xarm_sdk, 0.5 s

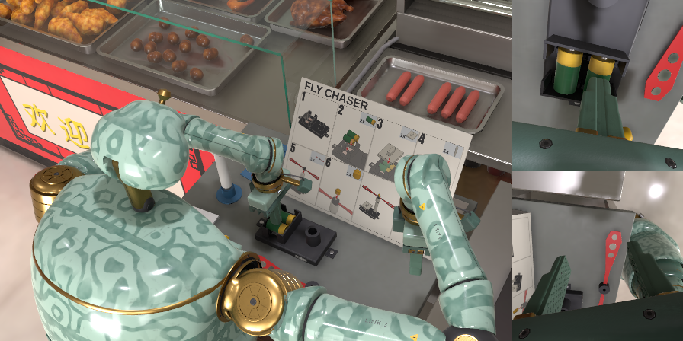R 362 -378 1030, 0 0 -100, -94 -34 0, 60. L 410 -15 872, 0 -2 -100, -100 -2 0, 0. Base. Camera -341 -650 2062, 52 46 -72, 55 -82 -13
right.set_servo_cartesian([362.1, -378.0, 1029.8, -179.9, -0.1, -70.0])
right.set_gripper_position(465)
left.set_servo_cartesian([409.6, -15.3, 871.8, 179.9, -1.1, -89.0])
left.set_gripper_position(0)
base.move(0.0, 0.0, 0.0)

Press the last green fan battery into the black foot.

left.set_servo_cartesian([409.9, -15.5, 859.7, 179.9, -0.9, -89.0])
base.move(0.1, -0.2, 0.0)
